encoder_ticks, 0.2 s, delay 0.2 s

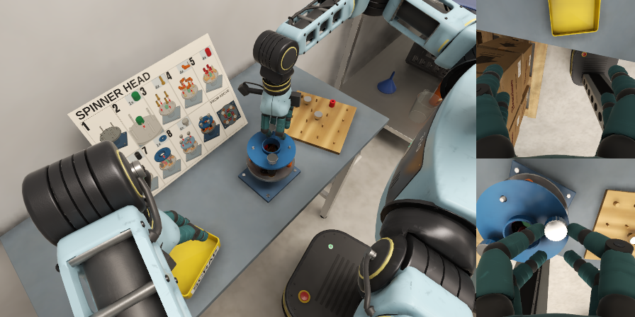R joints 101 24 -97 103 104 -87 154, 401 -31 163, -8 -2 -100, 25 -97 0, 22, tips 19 -18 132, 19 20 131, -19 18 131, -19 -19 131. L joints 15 111 7 113 -61 102 -65, 351 390 316, 0 0 -100, 0 -100 0, 112, tips 19 66 131, 19 -66 131, -19 -66 131, -19 66 131. Torso joints 667. Base. Camera 184 406 739, 36 -44 -82, -82 -57 -5
3201,2317,944,3220,3229,1055,3798,22,19,-18,132,19,20,131,-19,18,131,-19,-19,131,2218,3316,2133,3337,1352,3205,1307,112,19,66,131,19,-66,131,-19,-66,131,-19,66,131,667,0,0,2048

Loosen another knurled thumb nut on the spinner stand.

3179,2320,967,3219,3182,1008,3294,2,19,22,103,19,-32,85,-19,-33,87,-19,32,87,2217,3317,2134,3338,1352,3204,1308,112,19,66,131,19,-66,131,-19,-66,131,-19,66,131,667,0,0,2048
